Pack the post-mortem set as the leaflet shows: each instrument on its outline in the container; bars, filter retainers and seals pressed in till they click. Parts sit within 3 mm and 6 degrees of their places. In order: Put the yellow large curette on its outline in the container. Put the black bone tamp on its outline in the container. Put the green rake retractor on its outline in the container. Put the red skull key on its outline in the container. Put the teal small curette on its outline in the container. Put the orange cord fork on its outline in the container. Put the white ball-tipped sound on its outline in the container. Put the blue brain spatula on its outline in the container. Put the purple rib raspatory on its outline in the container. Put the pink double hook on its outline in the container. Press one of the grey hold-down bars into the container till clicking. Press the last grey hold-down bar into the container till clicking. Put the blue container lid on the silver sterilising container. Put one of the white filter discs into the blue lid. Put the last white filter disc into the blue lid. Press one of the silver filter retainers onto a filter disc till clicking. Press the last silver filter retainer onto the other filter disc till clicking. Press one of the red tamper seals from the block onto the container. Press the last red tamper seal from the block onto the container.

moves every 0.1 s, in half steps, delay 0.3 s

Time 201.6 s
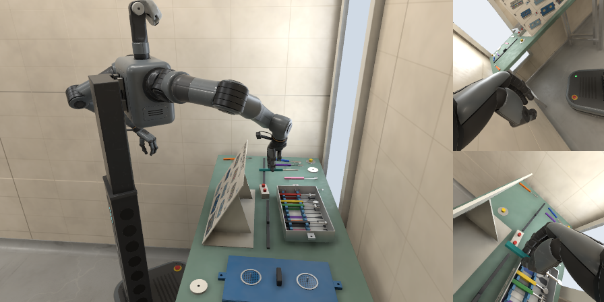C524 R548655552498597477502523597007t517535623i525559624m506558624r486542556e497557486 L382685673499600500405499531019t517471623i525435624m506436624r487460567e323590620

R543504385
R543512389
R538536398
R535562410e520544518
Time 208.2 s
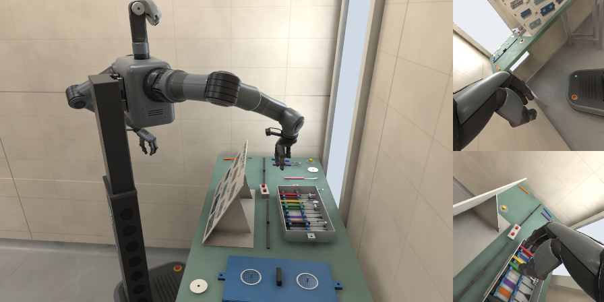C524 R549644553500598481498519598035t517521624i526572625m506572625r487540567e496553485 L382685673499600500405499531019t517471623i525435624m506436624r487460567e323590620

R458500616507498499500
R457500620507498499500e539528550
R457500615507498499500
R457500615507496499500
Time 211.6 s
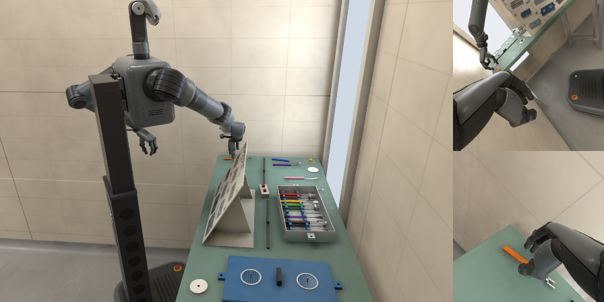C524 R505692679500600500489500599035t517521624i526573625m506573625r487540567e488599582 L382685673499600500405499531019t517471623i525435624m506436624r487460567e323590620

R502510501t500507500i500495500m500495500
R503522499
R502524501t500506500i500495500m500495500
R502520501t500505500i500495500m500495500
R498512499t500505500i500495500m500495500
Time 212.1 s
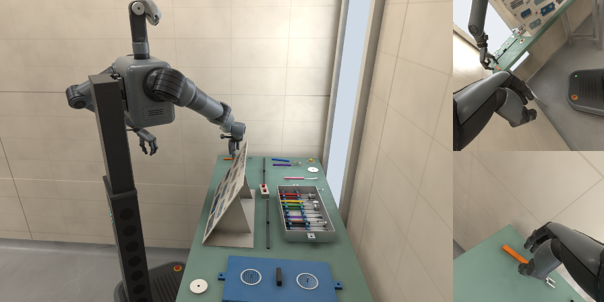C524 R505693680500600500489500599029t517524624i526570625m506570625r487540567e484600584 L382685673499600500405499531019t517471623i525435624m506436624r487460567e323590620

R496508498i500495500m500495500
R499504497t500505500i499495500m500495500
Rt500505500i499495500m500495500
Rt500505500i500495500m500495500
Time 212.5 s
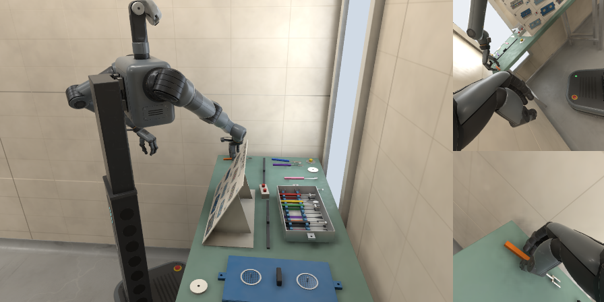C524 R505697679500600500489500599016t517531624i525563625m506563625r487540567e477600589 L382685673499600500405499531019t517471623i525435624m506436624r487460567e323590620

R501502503t500506498i500497499m500498499
Rt501513495i500495497m500496497r500500497e506506494
R502500501t502519493i499492497m500493496
R504492502r500500497
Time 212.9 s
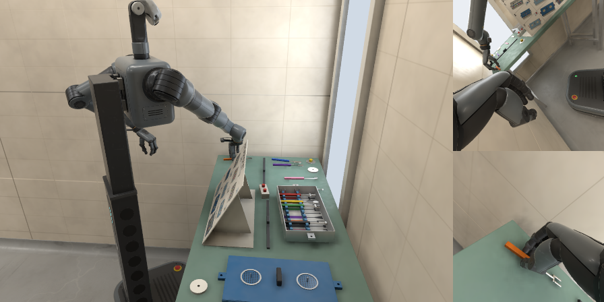C524 R505697679500600500489500599009t517533624i525559625m506559625r487540567e476600590 L382685673499600501405499531019t517471623i525435624m506436624r487460567e323590620

R502486501i499491497r500500497e536498476
R501478498r500500497e551492468
R499474497r500500497
R499476497
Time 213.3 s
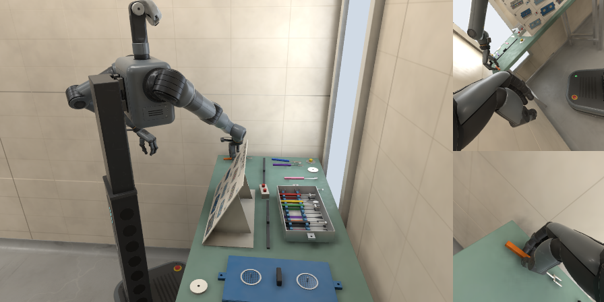C524 R505696680500600500489500599007t517536623i525559625m506559624r487540563e481601586 L382685673499600500405499531019t517471623i525435624m506436624r487460567e323590620

R498480499r500501497
R498486499
hold
Rr500501498
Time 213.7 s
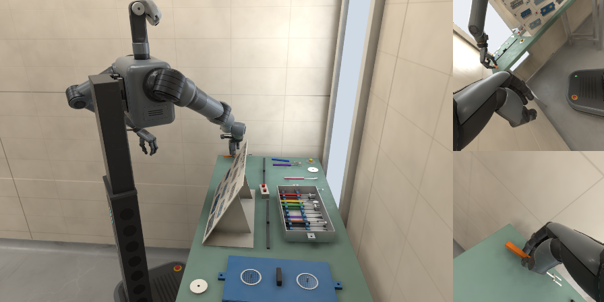C524 R505691679500600500489500599007t516535623i525559624m506559624r487541559e489598581 L382685673499600500405499531019t517471623i525435624m506436624r487460567e323590620

hold
hold
R503478499
R505454496
R513430484
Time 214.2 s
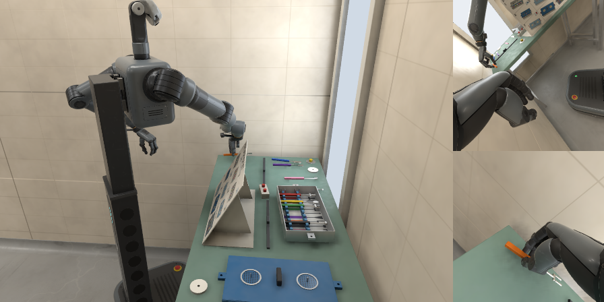C524 R505690679500600500489500599007t516535623i525559624m506559624r487542557e490598580 L382685673499600500405499531019t517471623i525435624m506436624r487460567e323590620

R524414472e568450445
R541410454e569444435
R554422436499502502500e562448426
R566446419e550460418
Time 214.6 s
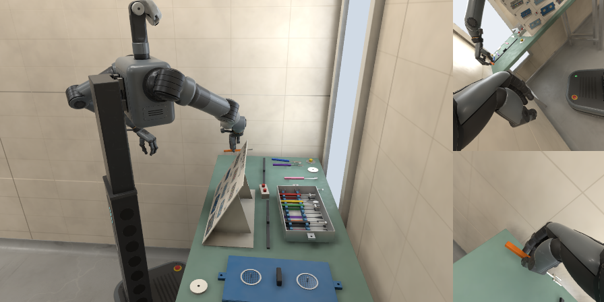C524 R508676677501600500489500599007t516535623i525559624m506559624r487542556e502591572 L382685673499600500405499531019t517471623i525435624m506436624r487460567e323590620

R573470410500502500500e538470416
R574490404500504500500e528478418
R572498400e520482420
R568500398499502502500e513484421
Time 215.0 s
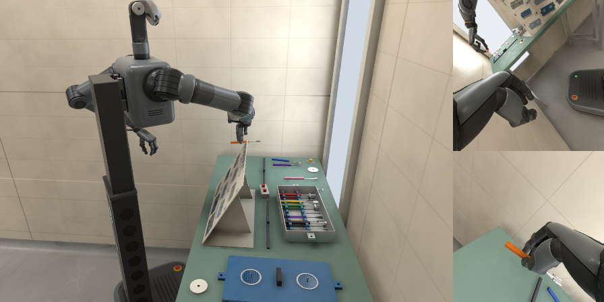C524 R522664660501600500491500600007t516535623i525559624m506559624r487542556e513582554 L382685673499600500405499531019t517471623i525435624m506436624r487460567e323590620

R566500397499504502500e507482422
R564500393e503482422
R559500393498502499500e498482424
R556500391498504499500
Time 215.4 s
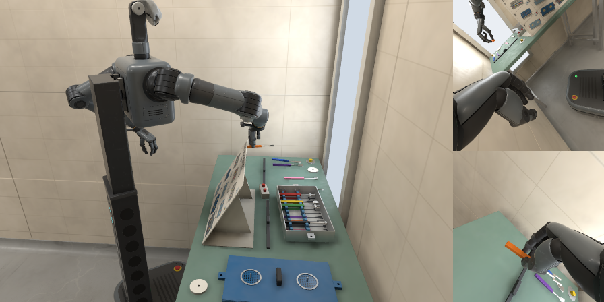C524 R535663641500600501493499600007t516535623i525559624m506559624r487542556e516578536 L382685673499600500405499531019t517471623i525435624m506436624r487460567e323590620

R552500390
R550500386500504500500
R545500386500504500500
R541500386497504501500e480484440
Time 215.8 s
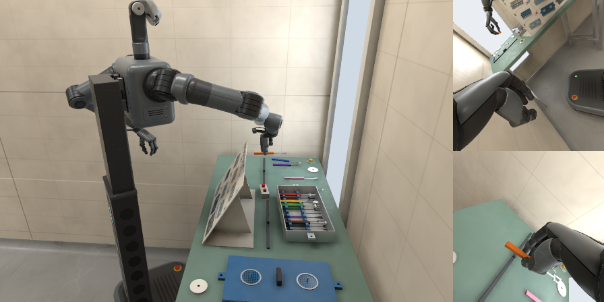C524 R547663617501600500495500600007t516535623i525559624m506559624r487542556e515575520 L382685673499600500405499531019t517471623i525435624m506436624r487460567e323590620

R539500385e479484446
R535500383500504500500e478486448
R531500383500504500500
R528500379t503516495r500501500
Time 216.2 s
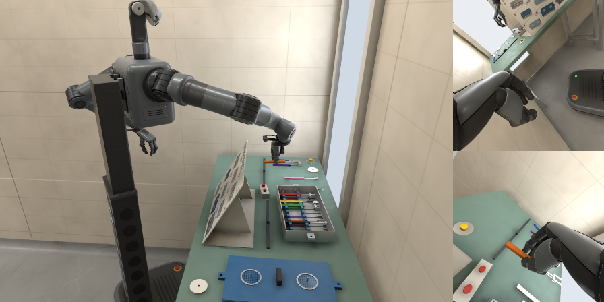C524 R557663592501600500498500600007t516535623i525559624m506559624r487542556e510573506 L382685673499600500405499531019t517471623i525435624m506436624r487460567e323590620

R524500379499502502500
R521500380499504502500
R517502380e475490466
R512508380498502499500e480490474
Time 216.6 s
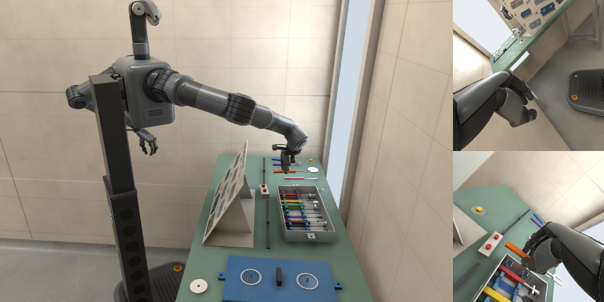C524 R564663563501600500501500600007t517535623i525559624m506559624r486543556e504571495 L382685673499600500405499531019t517471623i525435624m506436624r487460567e323590620

R511518386e484500483
R508542404500502500500
R502562428
R499564459
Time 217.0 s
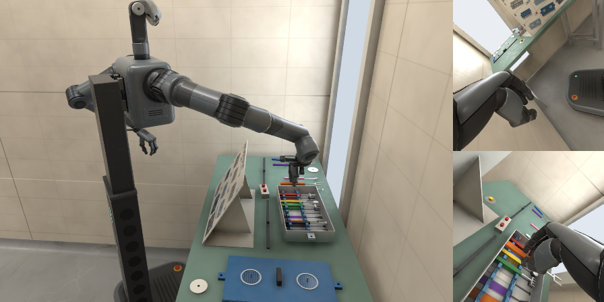C524 R567664540501600500502500600007t517535623i525559624m506559624r486543556e499569489 L382685673499600500405499531019t517471623i525435624m506436624r487460567e323590620

R501554480
R502536492
R499520497
R498510499
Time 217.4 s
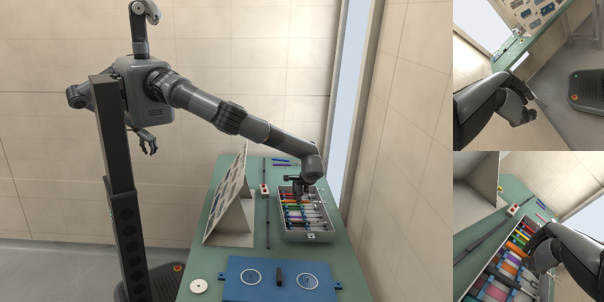C524 R567676526501600500503500600007t517535623i525559624m506559624r486543556e499579492 L382685673499600500405499531019t517471623i525435624m506436624r487460567e323590620

hold
hold
hold
R498508499499498502500
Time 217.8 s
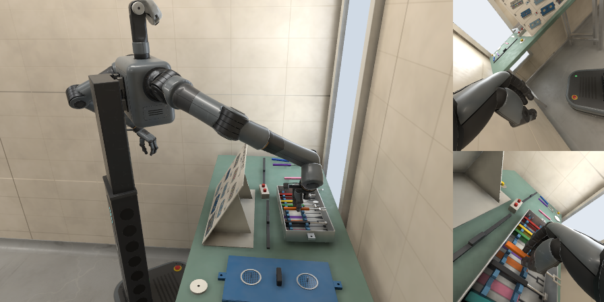C524 R567681526501600500503500600007t517535623i525559624m506559624r486543556e500581493 L382685673499600500405499531019t517471623i525435624m506436624r487460567e323590620

R498516499
R498530499499498502500
R500540500
R502536501
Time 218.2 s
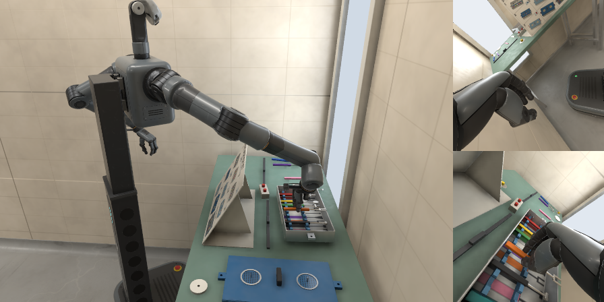C524 R567682525500600500502500600007t517535623i525559624m506559624r486543556e500583494 L382685673499600500405499531019t517471623i525435624m506436624r487460567e323590620

R502526501
R500518500
R498512499
hold
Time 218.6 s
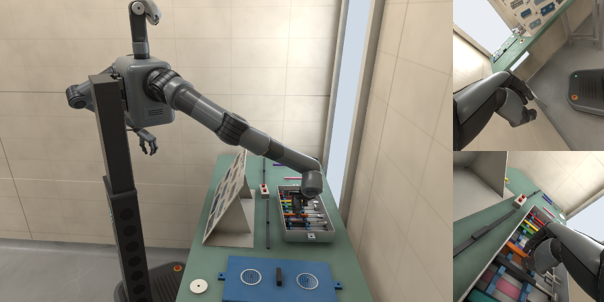C524 R567689525499600500502501600007t517535623i525559624m506559624r486543556e501589500 L382685673499600500405499531019t517471623i525435624m506436624r487460567e323590620

R500502500
hold
R500500500
hold
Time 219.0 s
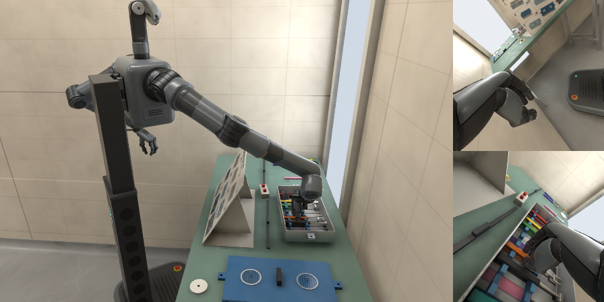C524 R567692525499600499502501600007t517535623i525559624m506559624r486543556e501590501 L382685673499600500405499531019t517471623i525435624m506436624r487460567e323590620

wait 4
R498502499
hold
hold
Rt501508497i500495498m500496498
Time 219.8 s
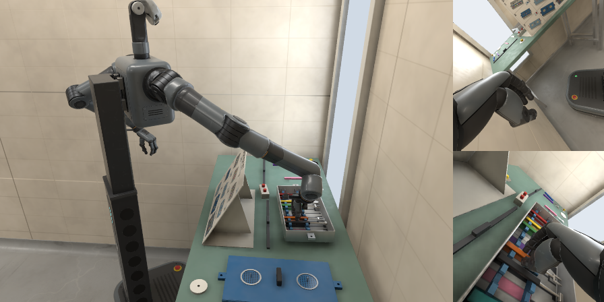C524 R567692525500600499502501600007t517535623i525559624m506559624r486543556e501590501 L382685673499600500405499531019t517471623i525435624m506436624r487460567e323590620

Rt500501500i500499500m500499500
R500504500t500499500i500501500m500501500
Rt500499500i500502500m500502500
R500500500t500498500i500502500m500503500
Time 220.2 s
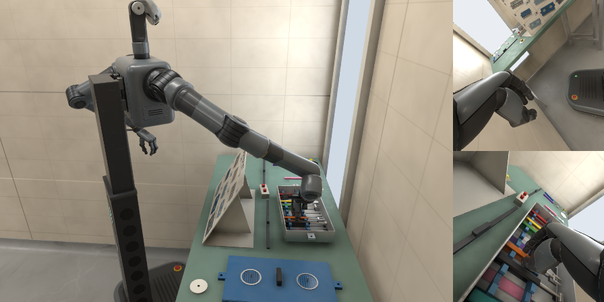C524 R567692525500600499502501600008t517534623i525559624m506559624r486543556e501590501 L382685673499600500405499531019t517471623i525435624m506436624r487460567e323590620

R500494500t500497500i500503500m500503500
R500482500t500496500i500503500m500503500e501480485
R500466500e500468475
R500452500t500497500r500499502e496460469
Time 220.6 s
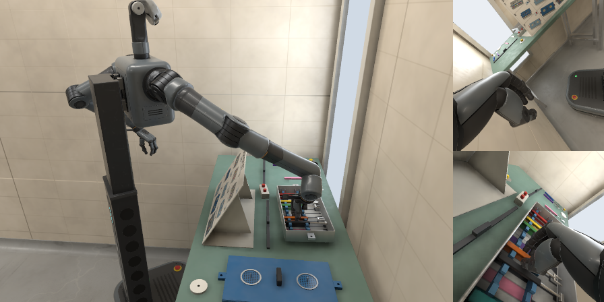C524 R567692525499600499502501600012t516533624i525561625m506561624r486543556e501590501 L382685673499600500405499531019t517471623i525435624m506436624r487460567e323590620

R498448499i500501500m500501500r500499505
R500454500r500497506
R500466500r500498506
R502482501r500499505
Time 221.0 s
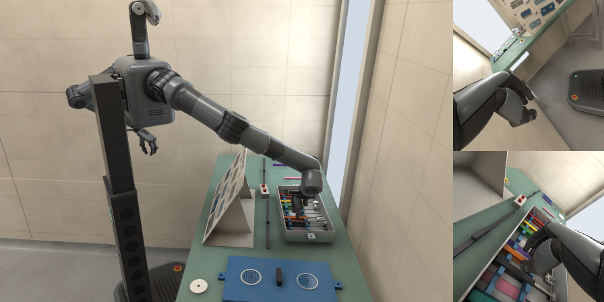C524 R567683525500600499502501600019t516529624i525564624m506564624r487542559e500582494 L382685673499600500405499531019t517471623i525435624m506436624r487460567e323590620

hold
Rr500500502
hold
Rr500500501 B501500501
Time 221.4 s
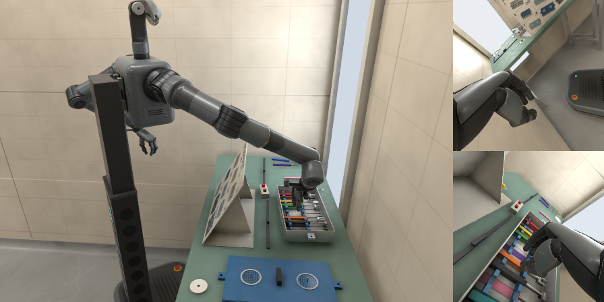C524 R567678525499600499502501600019t516529624i525565625m506564624r487540565e500579492 L382685673499600500405499531019t517471623i525435624m506436624r487460567e323590620

B505500510
B512500526
R503500506 B521501542
L504502505 B527501551
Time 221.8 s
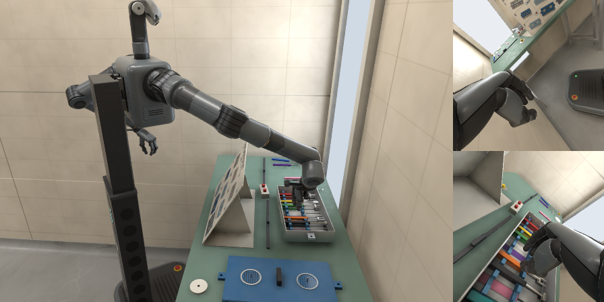C524 R569678529500600500499500600019t516529624i525565625m506564624r487540567e501579494 L381685673500600501404499529019t517471623i525435624m506436624r487460567e323590619

B530501553
B529501552
B526501549
B520500538
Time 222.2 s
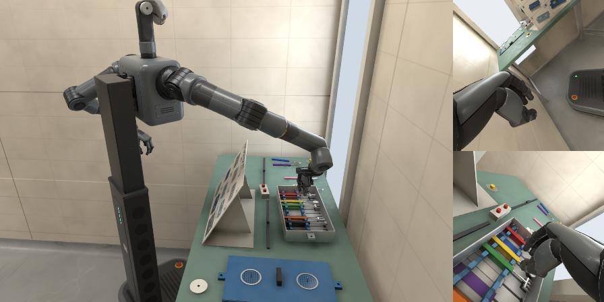C524 R585678567499600499482501598019t516529624i525565625m506564624r487540567e523579517 L375685675499600500401499512019t517471623i525435624m506436624r487460567e326590611

B512500521
R497498494
R497498491
L499498496
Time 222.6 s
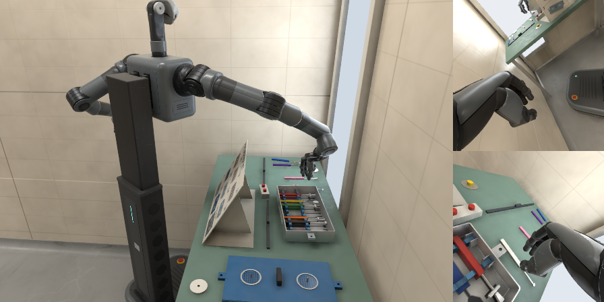C524 R592678590500600499472501596019t516529624i525565625m506565624r487540567e537579538 L371686676499600500400499501019t517471623i525435624m506436624r487460567e330590607

hold
R501500504
hold
hold
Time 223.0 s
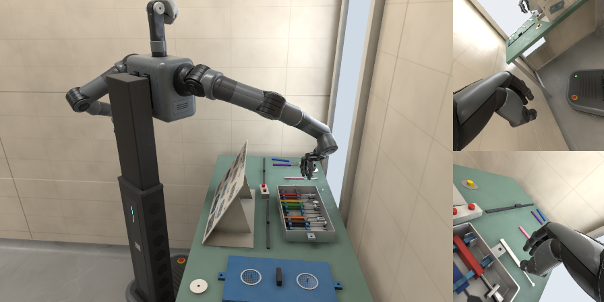C524 R591678587500600499472501596019t516529624i525565625m506564624r487540567e537579537 L371685675499600500400499502019t517471623i525435624m506436624r487460567e330590607

hold
hold
hold
E496500
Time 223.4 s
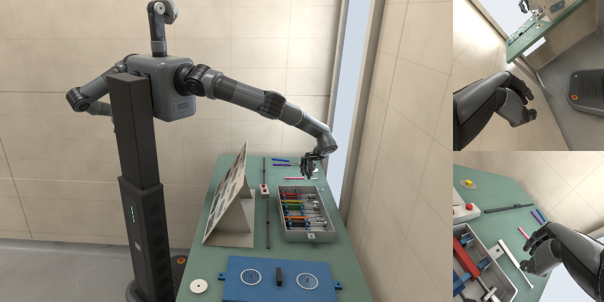C524 R591678589500600499472501596019t516529624i525565625m506565624r487540567e537579537 L371685675499600500400499501019t517471623i525435624m506436624r487460567e330590607

E478500
E448500
E414500
E386501
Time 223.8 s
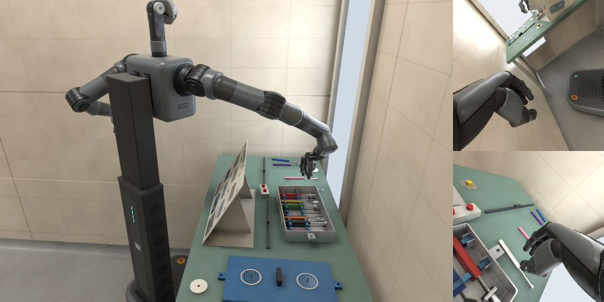C524 R591678589500600499472501596019t516529624i525565625m506565624r487540567e537579538 L371685675499600500400499501019t517471623i525435624m506436624r487460567e330590607

E370501
E367501
E381500
E408500
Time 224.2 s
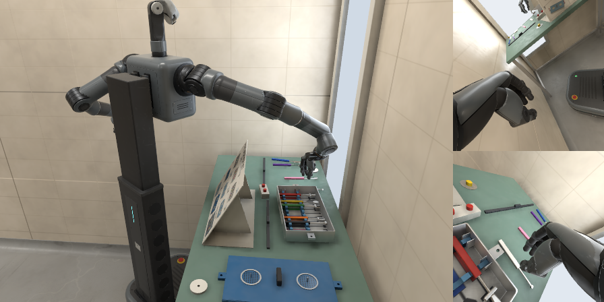C524 R591678589500600499472501596019t516529624i525565625m506565624r487540567e537579538 L371685675499600500400499501019t517471623i525435624m506436624r487460567e330590607

E444500
hold
hold
hold
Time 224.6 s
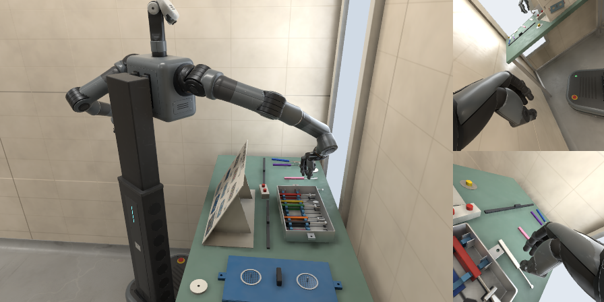C524 R591678589500600499472501596019t516529624i525565625m506565624r487540567e537579537 L371685675499600500400499501019t517471623i525435624m506436624r487460567e330590607

hold
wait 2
R490512503500510500500t500497500i500503500m500503500
R483524506500520500500t500492500i501508500m500508500
R477534509500532500500
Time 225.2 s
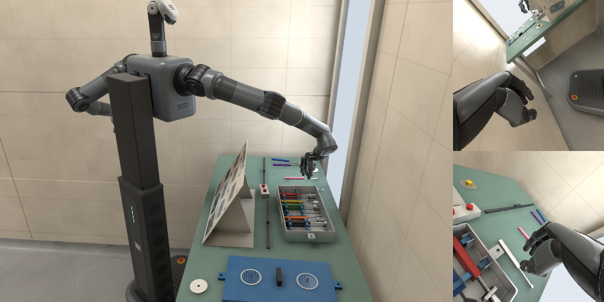C524 R591678589500600499472501596019t516529624i525565625m506565624r487540567e537579537 L371685675499600500400499501019t517471623i525435624m506436624r487460567e330590607

R475540509502540500500
R479538507502536498500
R484534504500526498500
R490526503500514500500
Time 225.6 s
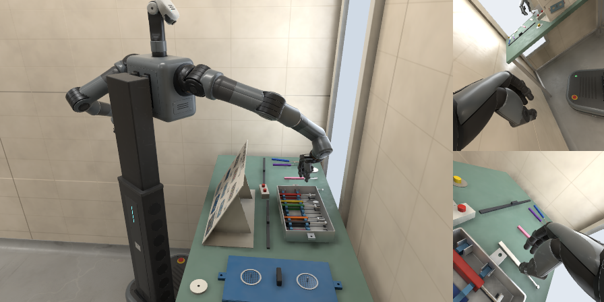C524 R587685591499600500494500600034t516521624i526572625m506572624r487540567e535579533 L371685675499600500400499501019t517471623i525435624m506436624r487460567e330590607

R495518505
R500510502
hold
hold
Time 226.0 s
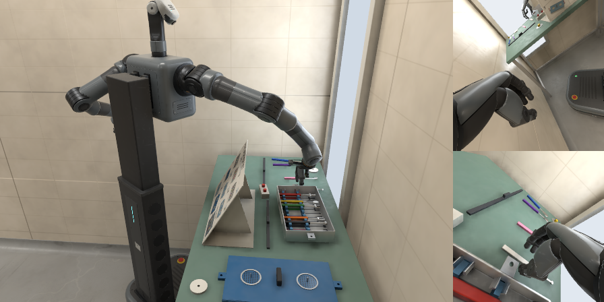C524 R584691592500600500506500600035t516521623i526573625m506572624r487540567e534581533 L371685675499600500400499501019t517471623i525435624m506436624r487460567e330590607

hold
R500514502t500506500i500495500m500496500
R500526502502502500500
R498526502m500496500
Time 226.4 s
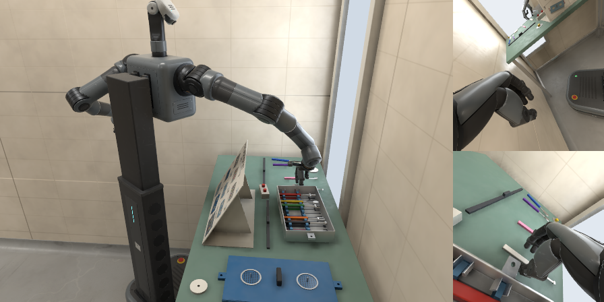C524 R585692592500600500506500600035t516521624i526572625m506572624r487540567e534581533 L371685675499600500400499501019t517471623i525435624m506436624r487460567e330590607

R500520500500500498500t500504500i500495500m500496500
R500512500t500504500m500496500
R500508500i500495500m500496500
R500510500t500504500i500495500m500496500
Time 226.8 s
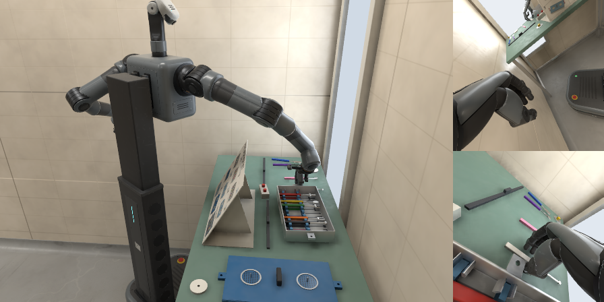C524 R585697592500600500507500600024t517527623i525567625m506568624r487540567e533586535 L371685675499600500400499501019t517471623i525435624m506436624r487460567e330590607

R500510502t500504500i500495500m500496500e503504508
Rt500505500i500495500m500496500
R500508502t500506500i500496500m500496500
Rt500507500m500496501
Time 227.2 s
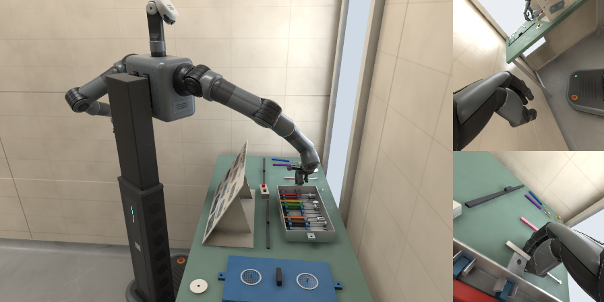C524 R585696592501600500507500600016t517529624i525561625m506562624r487540567e534586536 L370685675500600500400500502019t517471623i525435624m506436624r487460567e330590607

R500506502t500506499i500499500m500499500
R498502502t500510497i500495499m500497499r500500499
R499496504t501516495i499492497m500495497r500500497
R500482502t502519493i499489496m500492496
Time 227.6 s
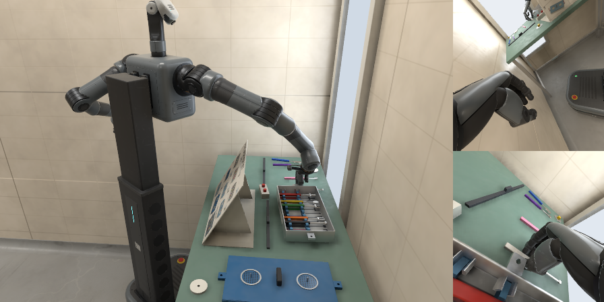C524 R585696592501600500507500600010t517532624i524558625m506559625r487540567e534585536 L371685675499600500400499501019t517471623i525435624m506436624r487460567e330590607

R502472500r500500497
R500472500t503518494i499489496m500491496r500500497
R498478500r500500497
R500486500r500500497
